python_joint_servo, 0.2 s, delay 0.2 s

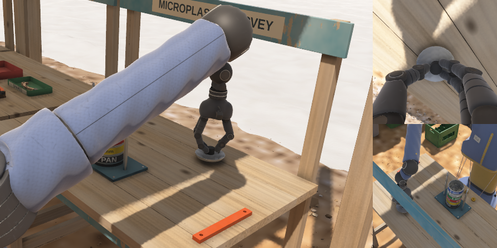R joints 118 10 -129 71 -66 36 19, 942 -67 53, 0 0 -100, -65 76 0, 19, tips 0 -22 176, 15 19 177, -15 21 178. Torso joints 467. Base. Camera -196 -837 652, 74 58 -36, 64 -76 9
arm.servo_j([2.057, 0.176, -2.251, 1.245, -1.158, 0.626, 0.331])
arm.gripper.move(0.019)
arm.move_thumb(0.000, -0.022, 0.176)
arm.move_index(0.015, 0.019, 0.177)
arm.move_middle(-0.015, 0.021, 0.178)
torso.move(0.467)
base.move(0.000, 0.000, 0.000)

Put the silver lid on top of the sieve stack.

arm.servo_j([2.134, 0.175, -2.208, 1.329, -1.193, 0.656, 0.394])
arm.gripper.move(0.004)
arm.move_thumb(0.000, -0.011, 0.172)
arm.move_index(0.015, 0.012, 0.175)
arm.move_middle(-0.015, 0.011, 0.175)
